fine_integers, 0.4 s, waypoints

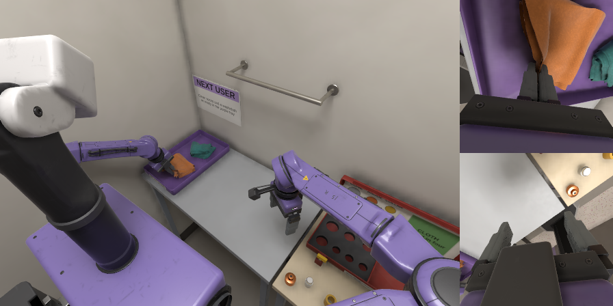R 420 -133 1003, 0 0 -100, -57 -82 0, 90. L 452 443 840, 33 -3 -94, 94 -11 33, 7. Base. Camera 34 -278 1638, 56 48 -68, 60 -80 -7
41958,-13255,100276,-29929,9439,-3,8979,45163,44307,83959,21514,19097,3297,687,0,0,0

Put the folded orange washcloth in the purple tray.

41979,-13262,100265,-29928,9439,2,8979,44532,44200,82359,21949,19343,2822,506,17,-3,-2
